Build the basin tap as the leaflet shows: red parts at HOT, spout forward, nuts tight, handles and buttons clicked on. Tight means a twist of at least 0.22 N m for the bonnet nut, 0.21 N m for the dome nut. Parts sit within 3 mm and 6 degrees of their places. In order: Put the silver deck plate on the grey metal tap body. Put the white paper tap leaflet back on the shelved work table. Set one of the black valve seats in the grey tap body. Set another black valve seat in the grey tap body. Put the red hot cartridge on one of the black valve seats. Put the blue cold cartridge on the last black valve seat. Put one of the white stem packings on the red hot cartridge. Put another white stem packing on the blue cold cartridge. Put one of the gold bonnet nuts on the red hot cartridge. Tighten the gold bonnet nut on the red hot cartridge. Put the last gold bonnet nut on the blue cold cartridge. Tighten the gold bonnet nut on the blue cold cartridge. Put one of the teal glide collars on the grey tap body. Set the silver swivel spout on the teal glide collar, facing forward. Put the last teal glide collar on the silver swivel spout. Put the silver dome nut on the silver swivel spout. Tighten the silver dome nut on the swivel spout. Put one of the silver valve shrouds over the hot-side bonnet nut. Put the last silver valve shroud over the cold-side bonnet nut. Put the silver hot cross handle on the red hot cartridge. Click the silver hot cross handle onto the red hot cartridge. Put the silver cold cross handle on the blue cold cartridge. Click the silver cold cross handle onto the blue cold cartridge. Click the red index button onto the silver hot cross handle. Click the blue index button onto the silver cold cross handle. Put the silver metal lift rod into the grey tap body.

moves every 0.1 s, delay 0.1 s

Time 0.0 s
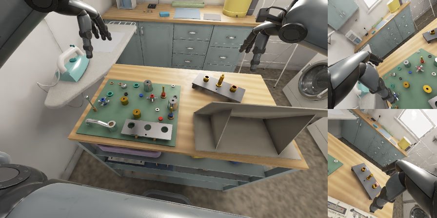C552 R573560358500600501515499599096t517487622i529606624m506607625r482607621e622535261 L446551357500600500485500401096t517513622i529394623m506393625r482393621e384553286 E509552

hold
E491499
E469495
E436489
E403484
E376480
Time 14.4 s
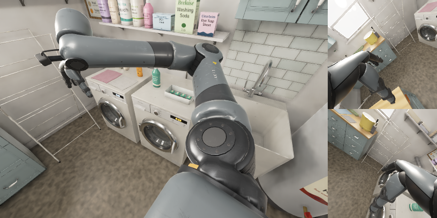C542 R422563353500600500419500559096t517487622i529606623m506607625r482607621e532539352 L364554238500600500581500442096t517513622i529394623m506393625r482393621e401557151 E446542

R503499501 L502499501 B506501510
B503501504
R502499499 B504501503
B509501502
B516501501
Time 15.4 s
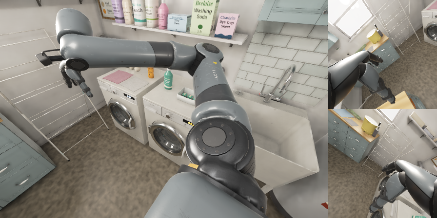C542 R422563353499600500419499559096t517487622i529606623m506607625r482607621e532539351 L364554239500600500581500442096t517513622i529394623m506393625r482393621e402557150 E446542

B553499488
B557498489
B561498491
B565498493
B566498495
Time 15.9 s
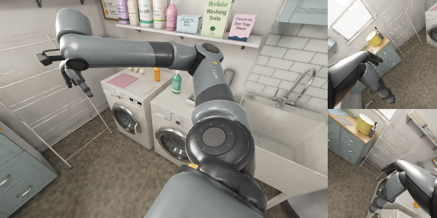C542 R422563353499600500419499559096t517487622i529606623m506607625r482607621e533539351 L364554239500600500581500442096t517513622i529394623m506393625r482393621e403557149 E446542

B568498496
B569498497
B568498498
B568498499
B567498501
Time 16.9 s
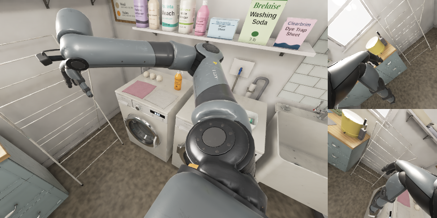C542 R422563353500600500419500559096t517487622i529606623m506607625r482607621e533539350 L365554239500600500581500442096t517513622i529394623m506393625r482393621e403557149 E446542

B542499501
B536499501
B530499502
B524499502
B516499502
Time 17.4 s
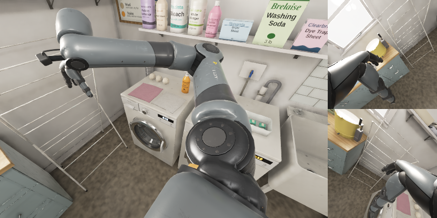C542 R422563353500600500419500559096t517487622i529606623m506607625r482607621e532539351 L365554239500600500581500442096t517513622i529394623m506393625r482393621e401557150 E446542

B509499502
B504499502
B503499505
B506499510
B511499517
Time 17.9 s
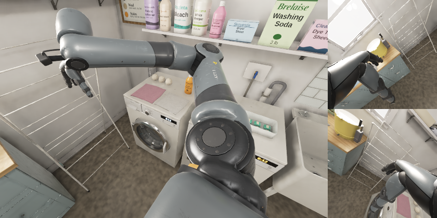C542 R422563353499600500419499559096t517487622i529606623m506607625r482607621e530539352 L364554239500600500581500442096t517513622i529394623m506393625r482393621e399557152 E446542

B515500526
L496502501 B518500535
R497501500 B522500542
B526501548
R499499498 B529501557
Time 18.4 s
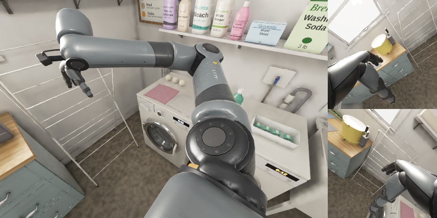C542 R422563353499600500419499559096t517487622i529606623m506607625r482607621e533539351 L364554238500600500581500442096t517513622i529394623m506393625r482393621e400557152 E446542

L499500499 B532502564
B536502568
B539503573
B541504576
R499500499 B543504581
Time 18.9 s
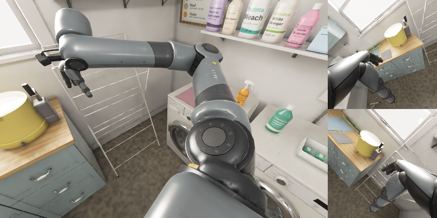C542 R422563352499600500419499559096t517487622i529606623m506607625r482607621e535539350 L364554238500600500581500442096t517513622i529394623m506393625r482393621e400557152 E446542

B545504581
B546505582
B548505585
B549505584
B551505584
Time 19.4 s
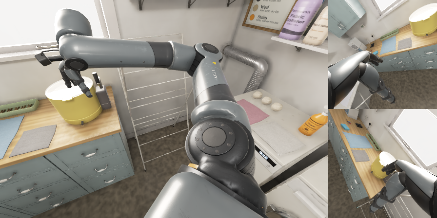C542 R422563352499600500419499559096t517487622i529606623m506607625r482607621e536539350 L364554238500600500581500442096t517513622i529394623m506393625r482393621e400557152 E446542

B550505585
B551506585
L500500497 B550505583
B550505580
B549505578
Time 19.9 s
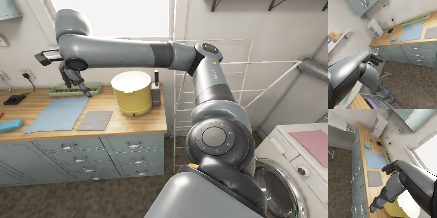C542 R422563352500600500419500559096t517487622i529606623m506607625r482607621e536539350 L364554238500600500581500442096t517513622i529394623m506393625r482393621e400557152 E446542

B548505579
L500500500 B545505575
B544504572
B542504567
B540504564
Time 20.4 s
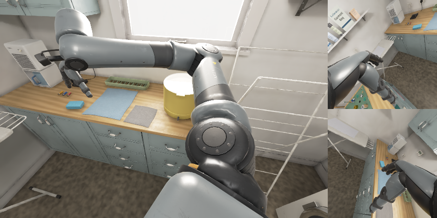C542 R422563352500600500419500559096t517487622i529606623m506607625r482607621e530539352 L364554238500600500581500442096t517513622i529394623m506393625r482393621e401557150 E446542

B537504561
B534503554
B531503547
R502499499 B528502541
L502499500 B524502536
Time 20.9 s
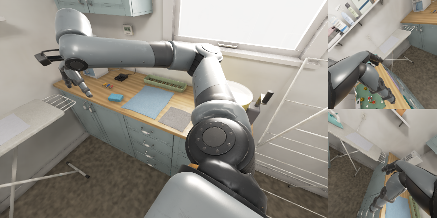C542 R422563352500600500419500559096t517487622i529606623m506607625r482607621e534539351 L364554238500600500581500442096t517513622i529394623m506393625r482393621e401557152 E446542

B521502529
B517502524
R502499500 B513501517
R503499500 L502499501 B510501512
R503499500 B506501508
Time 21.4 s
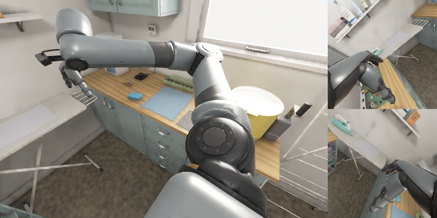C542 R422563353500600500419500559096t517487622i529606623m506607625r482607621e532539352 L364554238500600500581500442096t517513622i529394623m506393625r482393621e401557151 E446542

L502499500
hold
hold
hold
hold
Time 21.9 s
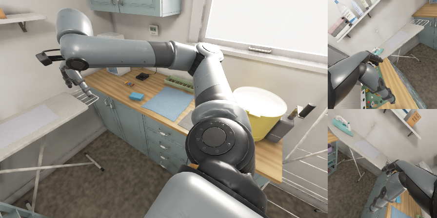C542 R422563353499600500419499559096t517487622i529606623m506607625r482607621e530539352 L364554239500600500581500442096t517513622i529394623m506393625r482393621e400557151 E446542

hold
hold
hold
hold
B501500500
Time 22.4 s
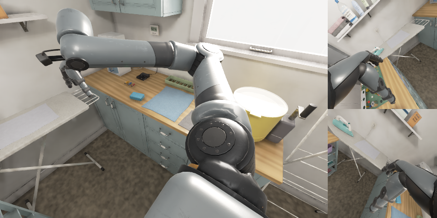C542 R422563353499600500419499559096t517487622i529606623m506607625r482607621e531539352 L364554239500600500581500442096t517513622i529394623m506393625r482393621e400557151 E446542

B507500500
B517500499
B528500496
B538499490
B547499489
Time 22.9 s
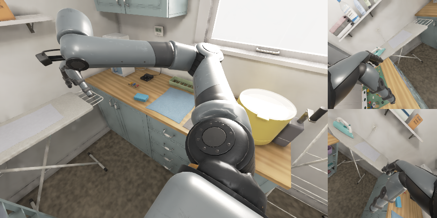C541 R422562353499600501419499559096t517487622i529606623m506607625r482607621e531539352 L364554239499600500581501442096t517513622i529394623m506393625r482393621e401557151 E446542

B554499491
B559498492
B562498492
B562498494
B560498497
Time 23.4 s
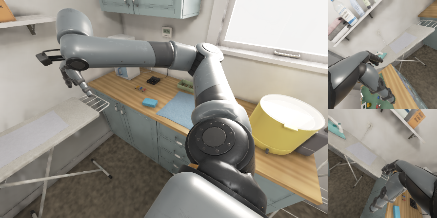C542 R422563353499600500419499559096t517487622i529606623m506607625r482607621e533539350 L364554239500600500581500442096t517513622i529394623m506393625r482393621e403557149 E446542

B556498498
B551498499
B542498501
B533498502
B522499503
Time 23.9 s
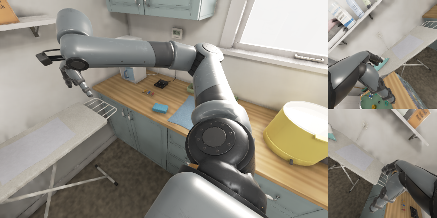C542 R422563353500600500419500559096t517487622i529606623m506607625r482607621e533539350 L365554239500600500581500442096t517513622i529394623m506393625r482393621e403556149 E446542

B511499504
hold
hold
hold
hold
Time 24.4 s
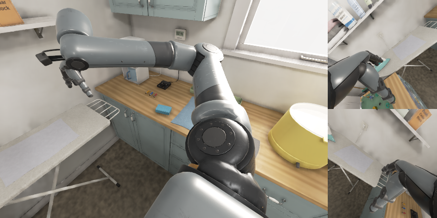C542 R422563353499600500419499559096t517487622i529606623m506607625r482607621e530539353 L364554239500600500581500442096t517513622i529394623m506393625r482393621e400557152 E446542

hold
hold
hold
hold
hold
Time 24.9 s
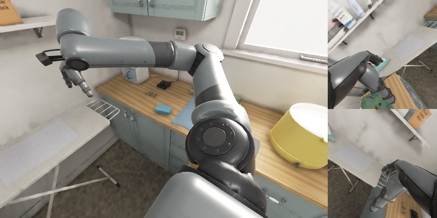C542 R422563353499600500419499559096t517487622i529606623m506607625r482607621e531539352 L364554239500600500581500442096t517513622i529394623m506393625r482393621e400557151 E446542

B500500500
E507500
E523500
E547501
E573502
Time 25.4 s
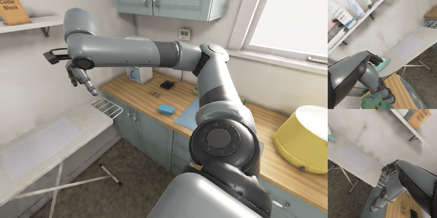C542 R429563356499600500422499563096t517487622i529606623m506607625r482607621e537539350 L365554246500600500578500438096t517513622i529394623m506393625r482393621e396557156 E449542

E599503
E622504
E643504
E659505
E669505
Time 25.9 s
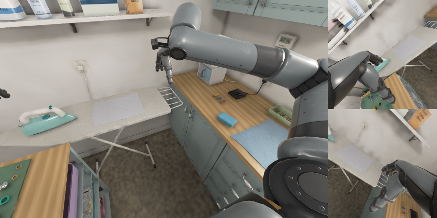C543 R512562375500600501471499596096t517487622i529606623m506607625r482607621e598538309 L397554319500600500530500404096t517513622i529394623m506393625r482393621e372556228 E483543

E675505
E677505
E672505
E662505
E649504
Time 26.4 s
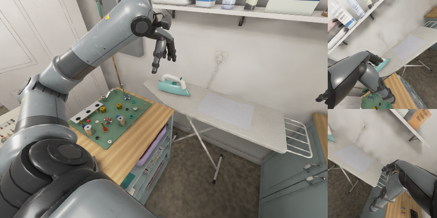C544 R624562306500600501560499580096t517487622i529606623m506607625r482607621e621538198 L511553366500600500440500420096t517513622i529394623m506393625r482393621e423556333 E537545

E631504
E608503
E583502
E555501
hold
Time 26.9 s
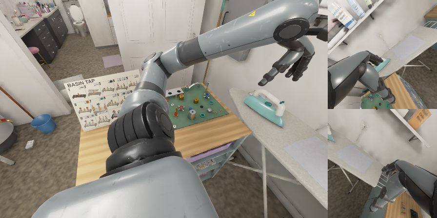C545 R644562219501600500596499529096t517487622i529606623m506607625r482607621e578537133 L589553334500600500404500471096t517513622i529394623m506393625r482393621e498555359 E574546

hold
hold
hold
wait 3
L498503505500498500500t500496501i500504501m500504500r500505500
L497507513500496500500t500491503i500505502m500503501
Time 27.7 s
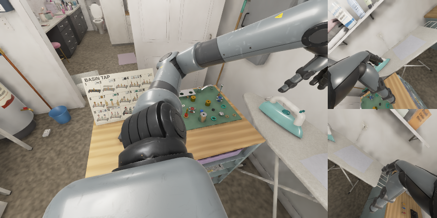C545 R643562209501600500598499522096t517487622i529606623m506607625r482607621e571537128 L596553327500600500403500477096t517513622i529394623m506393625r482393621e507555359 E578546

L494514525500493500500t500499500i500501500m500502500r500502500
L491520536500489500500t500499500i500501500m500502500r500501500
L488525545500486500500
L487528550500484500500
L487530552501483501500
